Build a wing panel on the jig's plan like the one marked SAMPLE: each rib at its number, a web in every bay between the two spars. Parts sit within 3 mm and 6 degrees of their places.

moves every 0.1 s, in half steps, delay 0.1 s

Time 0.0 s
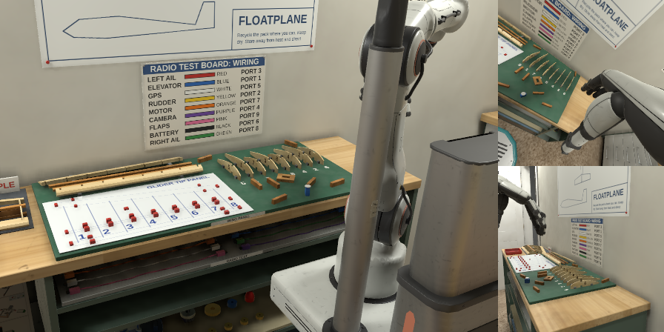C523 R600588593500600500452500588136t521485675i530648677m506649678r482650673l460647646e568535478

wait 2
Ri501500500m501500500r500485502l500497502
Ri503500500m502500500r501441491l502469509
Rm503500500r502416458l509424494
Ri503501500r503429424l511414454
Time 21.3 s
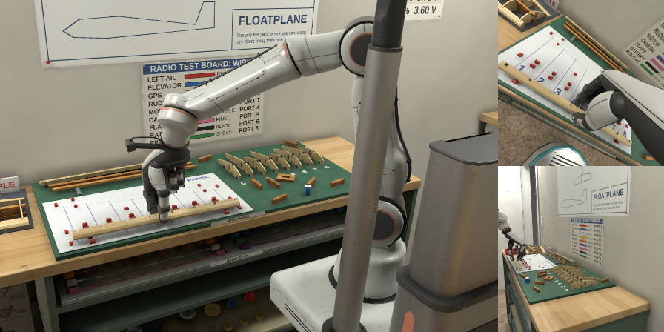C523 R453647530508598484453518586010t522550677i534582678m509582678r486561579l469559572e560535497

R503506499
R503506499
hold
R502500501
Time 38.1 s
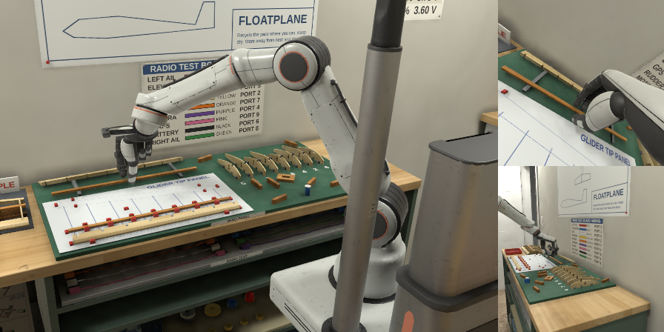C523 R421647587493599512453487587017t521547677i534586678m509586678r486557594l469556585e532548514

R500502506495500496500
R497506509489498494500
R497510508488498493500
R501508503491498495500
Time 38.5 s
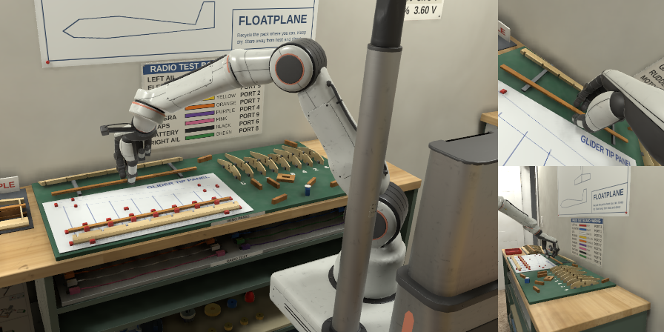C523 R420649588497600505451494587017t521547677i534586678m509585678r486557594l469556585e530550516

R503500497
R507494492
R508492488
R508494490
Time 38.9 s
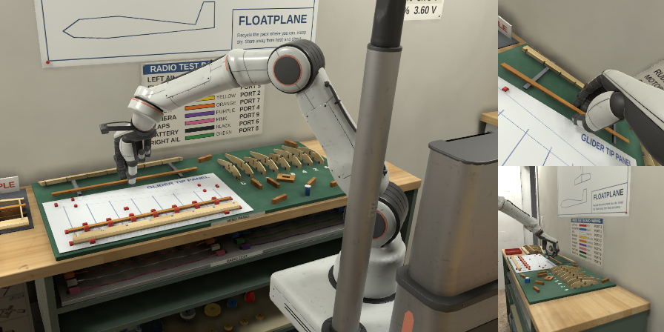C523 R421648586498600504451496587017t521547677i534586678m509586678r486557594l469556585e531549516

R504490495
R503484499
hold
hold
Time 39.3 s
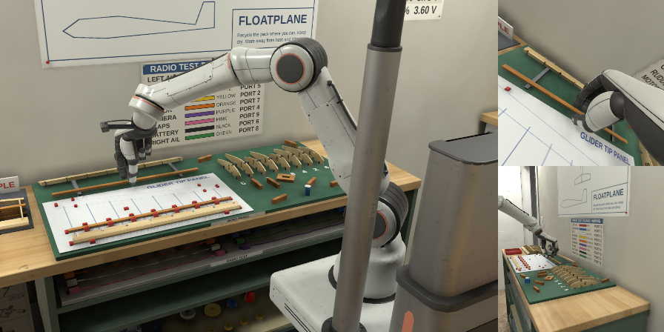C523 R421647586498600504451496587017t521547677i534586678m509585678r486557594l469556585e531549516

hold
hold
R499480502t500505500i500496500m500497500
R495464507505498504500t500507500i500494500m500495500
R481460523516498510500i500494500m500495500
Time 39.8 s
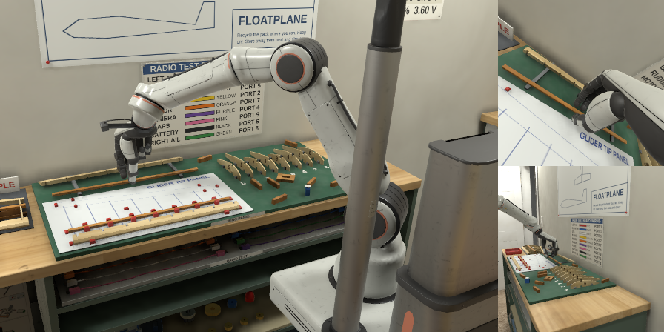C523 R421643587497600505450494587011t521550677i534582678m509583678r486557594l469556585e532548515

R469470538524498515500t500504499i500498499m500498499
R460488545528496516500t500507498i499496499m500496499r500500498l501500498
R460504545526496516500t500501500i500499500m500498500r500500501l501500500
R471520534517498512500r500500501
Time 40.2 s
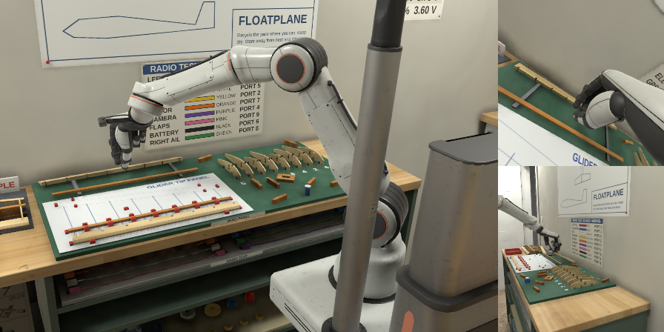C523 R413639596488597521450476583001t521556676i533578678m509579677r486557593l470556584e529550517

R482522519r500500501
R495514509503500503500t500499500
hold
R502498501
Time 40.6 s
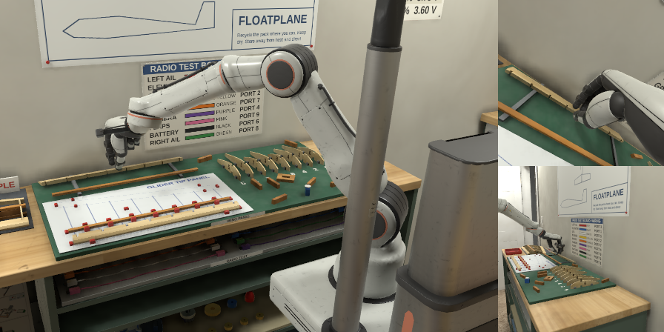C523 R409643600484595526451470582002t521555677i534578678m509579678r486557594l470556584e527553518

hold
hold
R498502506502500501500
R494510511
